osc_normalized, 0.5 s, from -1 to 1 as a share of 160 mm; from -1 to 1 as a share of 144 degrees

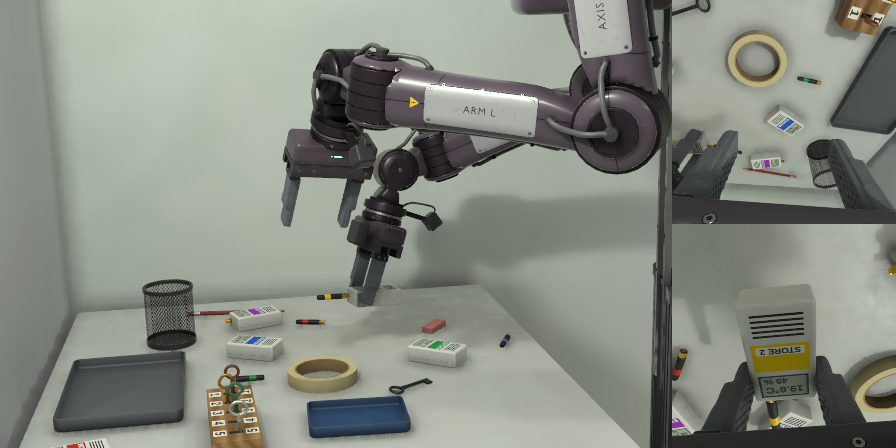R 375 -228 78, 27 22 -94, -52 85 5, 44. L 397 18 258, 29 -29 -91, 87 47 13, 70. Base. Camera 146 1340 535, 16 -96 -21, -99 -16 -4

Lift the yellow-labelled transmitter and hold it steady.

[0.031, 0.093, 0.304, 0.038, -0.031, 0.099, 0.38, 0.097, -0.049, -0.054, 0.039, -0.174, -0.372, 0.56, 0.000, 0.000, 0.000]
